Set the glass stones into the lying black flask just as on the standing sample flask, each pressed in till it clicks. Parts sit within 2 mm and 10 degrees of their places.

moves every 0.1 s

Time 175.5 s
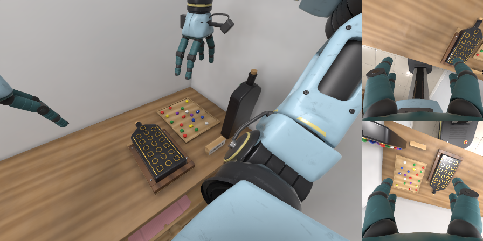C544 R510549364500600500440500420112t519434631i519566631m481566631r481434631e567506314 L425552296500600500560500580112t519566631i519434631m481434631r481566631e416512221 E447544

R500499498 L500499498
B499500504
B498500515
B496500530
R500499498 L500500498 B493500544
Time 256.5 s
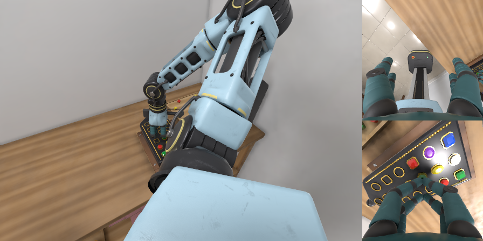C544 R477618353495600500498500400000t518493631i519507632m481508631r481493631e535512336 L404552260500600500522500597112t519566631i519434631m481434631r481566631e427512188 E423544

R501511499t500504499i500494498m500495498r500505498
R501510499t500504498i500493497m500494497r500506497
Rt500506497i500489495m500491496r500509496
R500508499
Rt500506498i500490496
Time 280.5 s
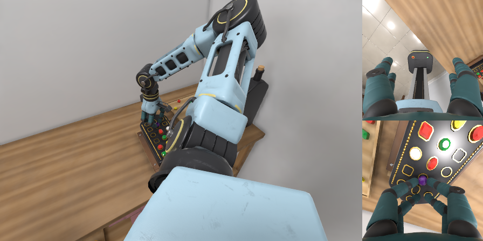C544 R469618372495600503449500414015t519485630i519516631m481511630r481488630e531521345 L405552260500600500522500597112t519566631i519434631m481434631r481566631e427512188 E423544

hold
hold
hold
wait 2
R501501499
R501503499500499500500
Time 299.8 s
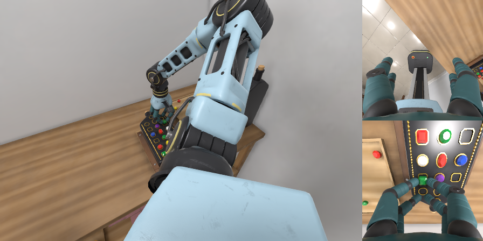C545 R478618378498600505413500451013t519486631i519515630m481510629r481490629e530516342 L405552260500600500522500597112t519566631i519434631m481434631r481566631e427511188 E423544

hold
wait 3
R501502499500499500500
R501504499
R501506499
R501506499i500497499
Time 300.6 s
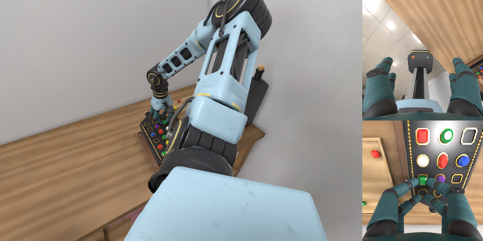C545 R478620378497600504413500450013t519486631i519515630m481510629r481490629e530516342 L405552260500600500522500597112t519566631i519434631m481434631r481566631e427511188 E423544

Rt500501500i500499500
Rt500499500i500501500m500501500r500499500
Rt500498500i500502500m500502500r500498500
hold
hold
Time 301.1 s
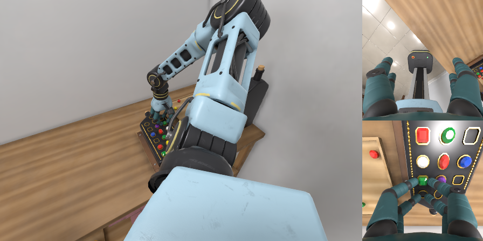C544 R478621378497600504413500450016t519484631i519517631m481511629r481489629e529517343 L405552260500600500522500597112t519566631i519434631m481434631r481566631e427511188 E423544

Ri500499500m500503500r500497500
Ri500499500m500504501r500496501
hold
hold
hold
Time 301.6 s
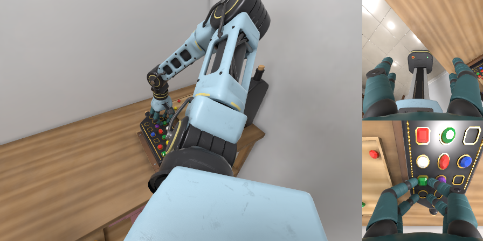C545 R478621378497600504413500450016t519484631i519516631m481515630r481485630e529517343 L405552260500600500522500597112t519566631i519434631m481434631r481566631e427511188 E423544

R501492499
R501487499t500504501i500496501m500497501r500503501
R500487499t500504501
R500491499t500505500i500496500r500504500
Rt500506500i500494500m500495500r500505500
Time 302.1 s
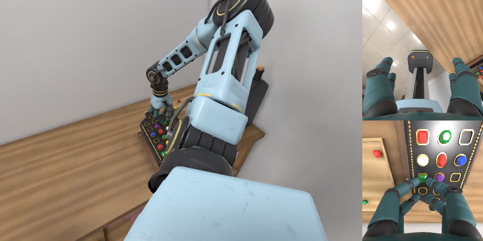C544 R478618378497600505413500450009t519487632i519513631m481513631r481487631e530515341 L405552260500600500522500597112t519566631i519434631m481434631r481566631e427511188 E423544

Rt500506500i500494500m500495500r500505500
Rt500506500m500495500r500505500
R501500499t500505500i500494500m500495500r500505500
R501506499t500502500i500498500m500497500r500503500
R501512499t500509496i500487494m500488495r500511495
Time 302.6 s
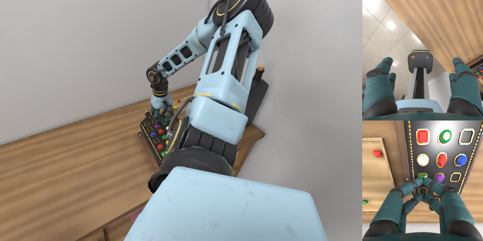C544 R478618378497600505413500450000t519494632i519507632m481507631r481493631e530515342 L405552260500600500522500597112t519566631i519434631m481434631r481566631e427512188 E423544

R501511499t500505498i500493497m500494498r500505498
Rt500508496i500489495m500491496r500508496
R500509499t500508497
Rm500492496
hold
hold
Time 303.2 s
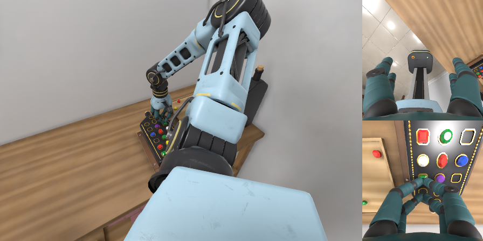C544 R478619379498600504413500450000t519494631i519507631m481506631r481494631e529516343 L404552261500600500522500597112t519566631i519434631m481434631r481566631e427512190 E423544

R502497504501497501500t500506498i500491497m500494497r500506497e506501498
R504487512501494501500t500498499i500500499m500502499r500498499
R508484528502488502500t500489500i500509500m500510500r500490500
R513486542503482502500t500486500i500512500m500513501r500487501
R515491551503477503500i500511500m500511501r500489501
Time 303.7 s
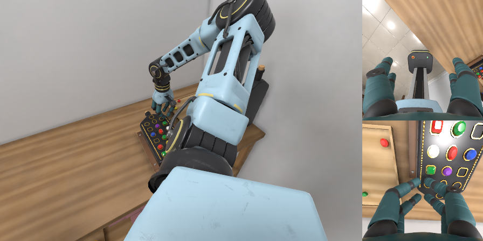C545 R480615385496600505419500441010t519486631i519513631m481513631r481487631e532518342 L405552260500600500522500597112t519566631i519434631m481434631r481566631e427511188 E423544

R516496555503475503500t500494500
R515500555503474503500r500497500
R515506552503474502500
R514514547503473502500
R513522540503474502500
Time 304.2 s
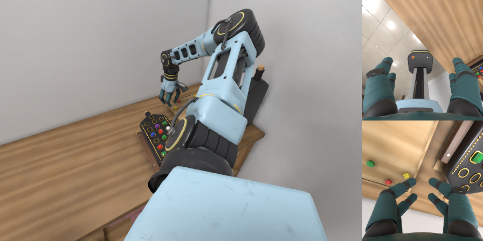C545 R486616406491599505444499417023t519480631i519519631m481519631r481481631e532529347 L404552260500600500522500597112t519566631i519434631m481434631r481566631e427511188 E423544

R511528531503477502500
R509529521503481502500
R504525512503487501500
R500517506502493501500
R499510502
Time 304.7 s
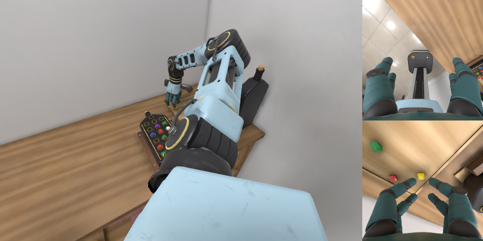C545 R488626414487599504465499406023t519480631i519520631m481519631r481481631e529538351 L404552260500600500522500597112t519566631i519434631m481434631r481566631e427511188 E423544

hold
hold
hold
hold
R500505500
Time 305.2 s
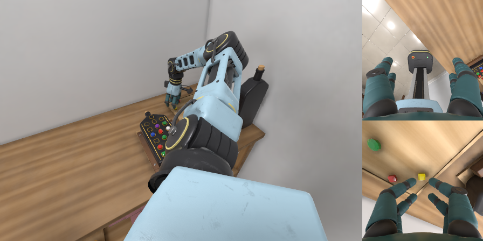C545 R488628415487599505467500406023t519480631i519520631m481519631r481481631e528539352 L404552260500600500522500597112t519566631i519434631m481434631r481566631e427511188 E423544

R500511501
R500513501
R500512500
R500508499
R501505499
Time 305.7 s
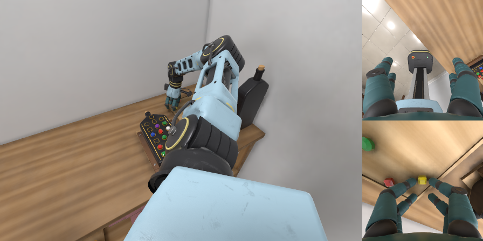C545 R488632415487599504467500406023t519480631i519520631m481519631r481481631e527542353 L404552260500600500522500597112t519566631i519434631m481434631r481566631e427511188 E423544

hold
hold
hold
Rt500505500i500495500m500494500r500505500
hold
Rt500505500r500505500
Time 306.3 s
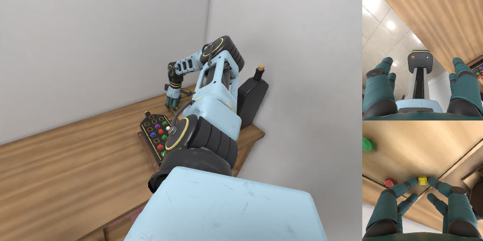C544 R488632416487599505466500406018t518483631i519517631m481516632r481483631e527542353 L404552260500600500522500597112t519566631i519434631m481434631r481566631e427511188 E423544

Rt500502499m500497499r500503499
Rt500503499i500495498m500495498r500505498
hold
R500495499i500496499
R500486500
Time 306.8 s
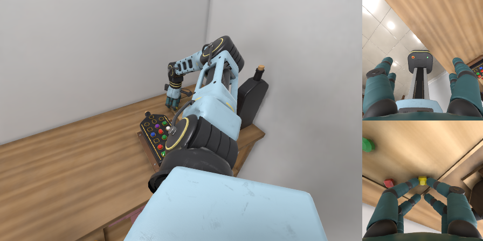C545 R488632416487599505466500406013t518485631i519515630m481510630r481489630e527542353 L404552260500600500522500597112t519566631i519434631m481434631r481566631e427512188 E423544

R499471498500497500500r500501500
R499454495500491500500
R496450484500485500500e516479490
R493458470500481500500e521477486
R490472455500479500500
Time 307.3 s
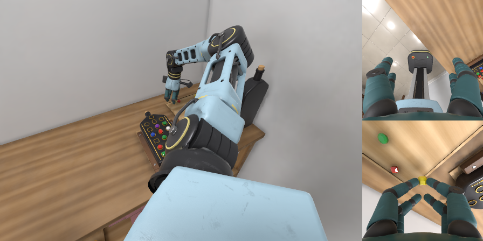C545 R486618412487599504478501402013t518485631i519515631m481510630r481490630e532535350 L404552260500600500522500597112t519566631i519434631m481434631r481566631e427511188 E423544

R487485443500478500500
R486493436499478500500
R484497433499479500500
R484499431499479500500
R484500431499479500500
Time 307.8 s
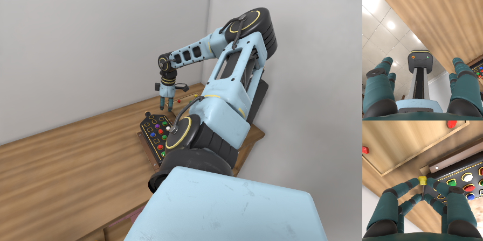C545 R480615389487599500507501400013t518485631i519515631m481510630r481490630e539525343 L404552260500600500522500597112t519566631i519434631m481434631r481566631e427512188 E423544

R484500431499479501500e509489488
R484500431498479501500e507491490
R484500431498479500500e505493493
R485501430499479500500e502494495
R486503435499481500500
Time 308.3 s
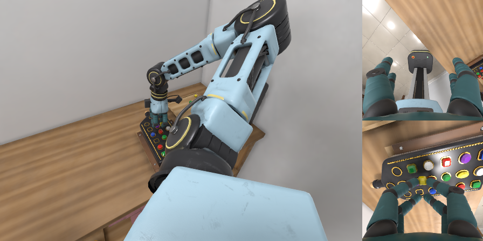C544 R474615363487599496534501406013t518485631i519515631m481510630r481490630e541520339 L404552260500600500522500597112t519566631i519434631m481434631r481566631e427512188 E423544

R489505442499483500500
R492507456499487500500
R494508472
R496507485
hold
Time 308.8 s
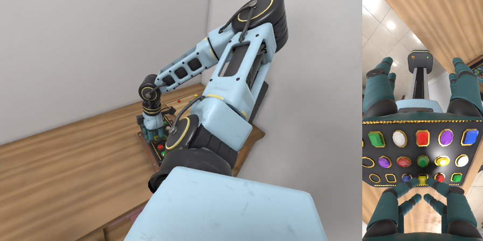C544 R470617347488599494549501413013t518485631i519515631m481510630r481490630e539520340 L404552260500600500522500597112t519566631i519434631m481434631r481566631e427512189 E423544

hold
hold
hold
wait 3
R501502500
R501505500
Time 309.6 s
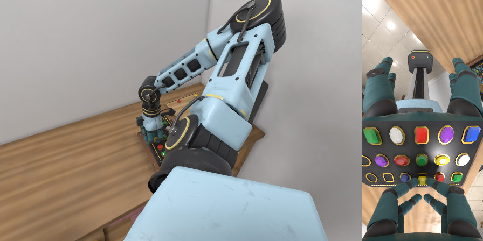C544 R470618347488599493549500413013t518485631i519515631m481510630r481490630e539520340 L404552260500600500522500597112t519566631i519434631m481434631r481566631e427512188 E423544

R501506500
R501506500i500497499
R501504499t500501500i500499500
Rt500499500i500501500m500501500r500499500
Rt500498500i500502500m500502500r500498500
hold
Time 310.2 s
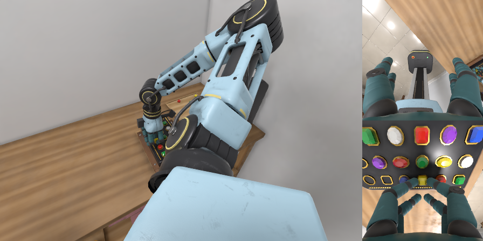C544 R470620347488599493549500413016t518484631i519516631m481511630r481489630e538521341 L404552260500600500522500597112t519566631i519434631m481434631r481566631e427512189 E423544

hold
Rm500503500r500497500
hold
hold
R500493499
R500487499t500504500i500496500m500498501r500502501
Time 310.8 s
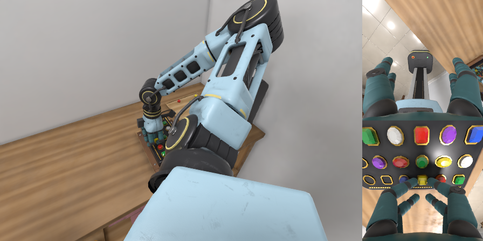C545 R470620347488599493549500413017t518483631i519517631m481514630r481486630e538521341 L405552260500600500522500597112t519566631i519434631m481434631r481566631e427512188 E423544

R501487499r500502501
Rt500504500i500496500
R501496499t500504500i500496500m500497501r500503501
Rt500504500i500496500m500496500r500504500
Rt500504500i500496500m500496500r500504500
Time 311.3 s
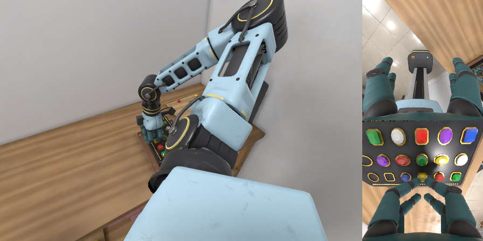C544 R470617347488599493549500413005t518490631i519511631m481510631r481490631e539520339 L404552260500600500522500597112t519566631i519434631m481434631r481566631e427512188 E423544

Rt500504500i500496500m500495500r500505500
Rt500504500i500496500m500496500
R501500499t500504500i500496500m500496500r500504500
R501506499t500502499i500496498m500496498r500504498
R500512499t500512494i500482490m500482490r500518490
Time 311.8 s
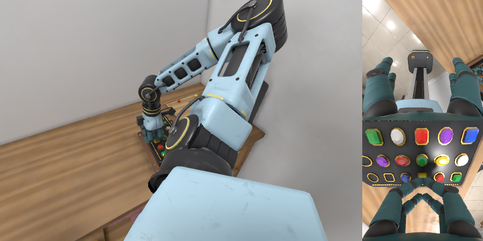C544 R470618347488599494549500413000t518494631i519507631m481506631r481493631e539520340 L404552260500600500522500597112t519566631i519434631m481434631r481566631e427512189 E423544

R500512499t500515492i500477487m500476487r500524487
Rt500511495i500483492m500484492r500516492
Rt500506498i500490496m500491496r500509496
Rt500505498i500492497m500492497r500508497
hold
hold
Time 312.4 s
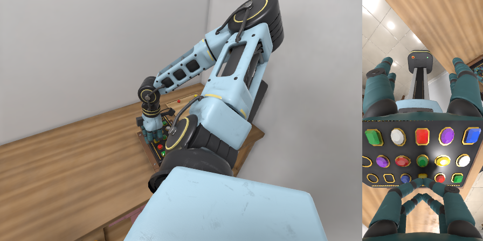C544 R470619348489599495549501413000t518494630i519507630m481505631r481494631e538520341 L404552261500600500522500597112t519566631i519434631m481434631r481566631e427512190 E423544

R505497502t500504499i500493498m500494497r500506497
R512487508t500497501i500501500m500502499r500498499
R526485519499502500500t500489501i500510501m500511500r500490500
R540486529500503499500t500486501i500513501m500514500r500487500
R550492535501503498500e525493477
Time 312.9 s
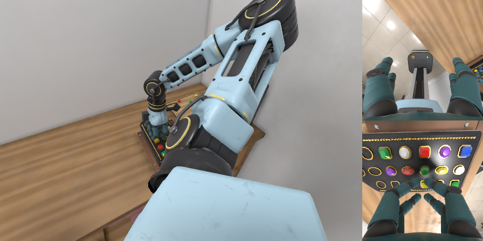C545 R476615352489599494548500412012t518485631i519513631m481513631r481487631e543517335 L405552260500600500522500597112t519566631i519434631m481434631r481566631e427511188 E423544

R554496539502503498500
R555499541502503497500
R555502542502504497500
R554511540502504496500
R549521536502504496500
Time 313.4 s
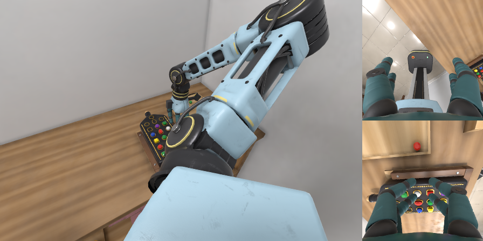C544 R497616368491600496544500410024t518480631i519520631m481520631r481480631e550517329 L404552260500600500522500597112t519566631i519434631m481434631r481566631e427512188 E423544

R538530527502504496500
R525534518
R512529508e494512514
R504520502e495509511
R500511499e498506506
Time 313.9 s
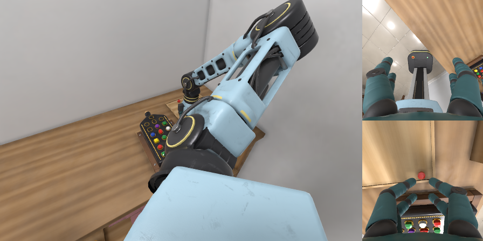C545 R507627375494600497541500409024t518480631i519520631m481520631r481480631e549522333 L404552260500600500522500597112t519566631i519434631m481434631r481566631e427512188 E423544

hold
hold
hold
hold
R500505501
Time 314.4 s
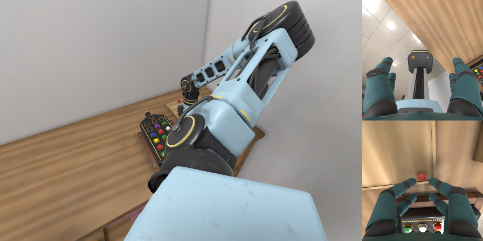C545 R507628375495600498541500409024t518480631i519520631m481520631r481480631e549523334 L404552260500600500522500597112t519566631i519434631m481434631r481566631e427512188 E423544

R500511503
R500513503
R500512502
R500508501
R500505499
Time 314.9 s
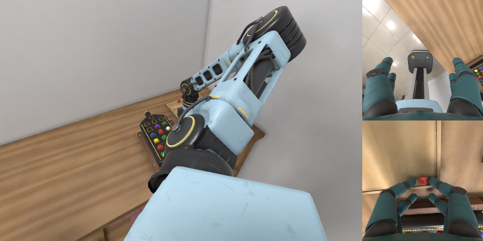C545 R506633376495600498541500409024t518480631i519520631m481520631r481480631e547525337 L404552260500600500522500597112t519566631i519434631m481434631r481566631e427512188 E423544

hold
hold
hold
Rt500506500i500495500m500495500r500505500
hold
Rm500495500
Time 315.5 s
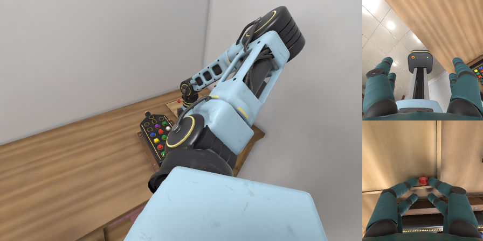C544 R506633377495600498541500409018t518483631i519518631m481517631r481483631e547525337 L404552260500600500522500597112t519566631i519434631m481434631r481566631e427512189 E423544

R501501499t500503499i500495499m500496499r500504499
R501499499t500504499i500495499m500496499r500504499
R501490500i500494499m500496499r500504499
R499478500500500500500i500495498
R495460500500499500500i500495498
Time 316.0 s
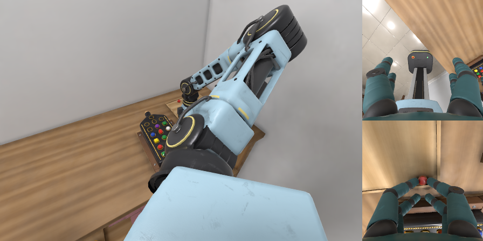C545 R506631377495600498541500409014t518485631i519516632m481512630r481488630e547524336 L404552260500600500522500597112t519566631i519434631m481434631r481566631e427512188 E423544

R487448500500498500500
R468454501500496500500
R449468502500495500500i500496499e486503513
R434484504500494500500
R428494505500495500500r500499500
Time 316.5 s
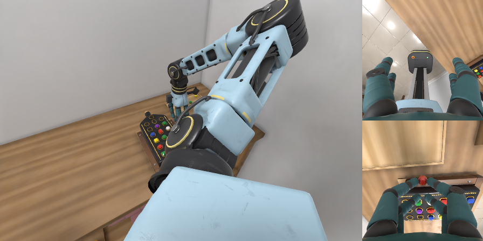C544 R493616378496600498545500411014t518485631i519516631m481511630r481489630e545521336 L404552261500600500522500597112t519566631i519434631m481434631r481566631e427512189 E423544

R434500504500495501500m500501500
R445505503t500502499i500496499
R463507501
R479508499500499501500
R490506498t500503499i500495498m500499500r500501500
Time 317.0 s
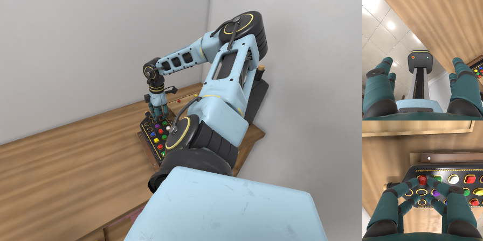C545 R473617379496600497549500413014t518485631i519516631m481512630r481488630e535528346 L405552260500600500522500597112t519566631i519434631m481434631r481566631e427511188 E423544

hold
hold
hold
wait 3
R501501500
R501503500500499500500
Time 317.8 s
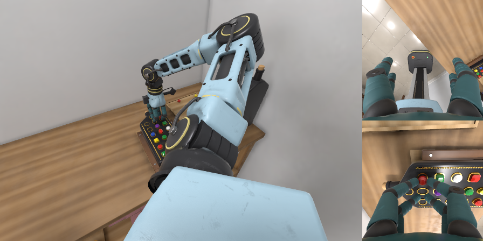C545 R472619379495600497549500413014t518485631i519515631m481511630r481489630e534529347 L405552260500600500522500597112t519566631i519434631m481434631r481566631e427511188 E423544

R501504499
R501505499t500502499i500496499
Rt500501500i500499500
Rt500499500i500501500m500501500r500499500
Rt500497500i500503500m500503500r500497500
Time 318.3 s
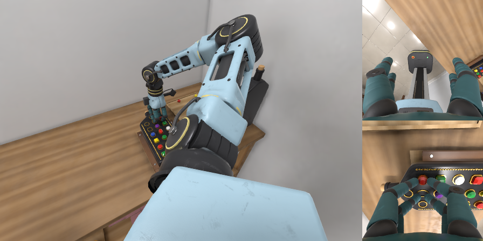C545 R472620379495600497550500413015t518485631i519516631m481511630r481489630e534530347 L405552260500600500522500597112t519566631i519434631m481434631r481566631e427511188 E423544

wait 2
Ri500499500m500503501r500497501
Ri500499500m500503501r500497501
Rm500503501
hold
Rm500502500
Rr500499500
hold
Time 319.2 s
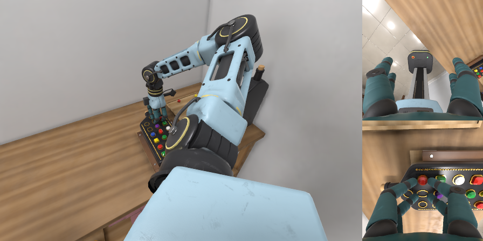C545 R472620379495600497550500413019t518482631i519517631m481517631r481483631e534530347 L405552260500600500522500597112t519566631i519434631m481434631r481566631e427511188 E423544

R501498499
R501493499
R501487499t500505500i500495500m500495500r500505500
R501488499
Rt500505500i500495500
Rt500505500i500495500m500495500r500505500
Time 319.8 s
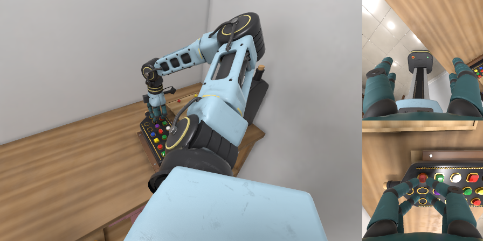C544 R472617379495600497550500413010t518487631i519513631m481513631r481487631e534529346 L405552260500600500522500597112t519566631i519434631m481434631r481566631e427511188 E423544

R501498499t500505500i500495500m500495500r500505500
Rt500505500i500495500m500495500r500505500
Rt500505500i500495500m500495500r500505500
Rt500505500i500495500m500495500r500505500
R501500498t500503499i500495498m500495498r500505498
